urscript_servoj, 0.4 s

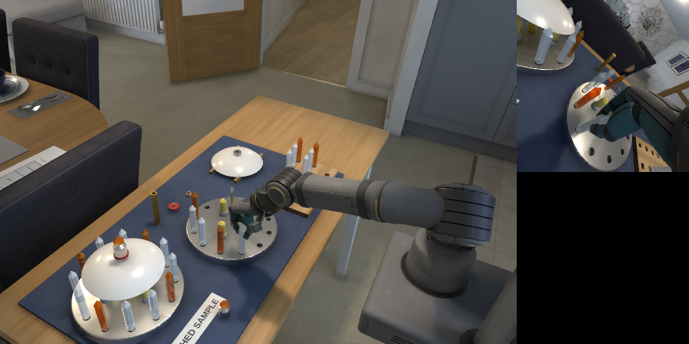R joints -94 49 -83 114 49 33 6, 485 161 922, 0 0 -100, 97 -25 0, 6, tips 13 25 104, 13 50 106, 6 38 52. Torso joints 509. Base. Camera 143 774 1607, 36 -72 -59, -88 -47 4
servoj([-1.6380, 0.8630, -1.4535, 1.9853, 0.8630, 0.5737, 0.1088])
rq_move(236)
set_thumb([0.013, 0.025, 0.104])
set_index([0.013, 0.050, 0.106])
set_middle([0.006, 0.038, 0.052])
set_torso([0.509])
set_base([0.000, 0.000, 0.0000])

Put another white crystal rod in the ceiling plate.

servoj([-1.6379, 0.8633, -1.4542, 1.9851, 0.8631, 0.5745, 0.1084])
rq_move(226)
set_thumb([0.012, 0.023, 0.105])
set_index([0.013, 0.053, 0.106])
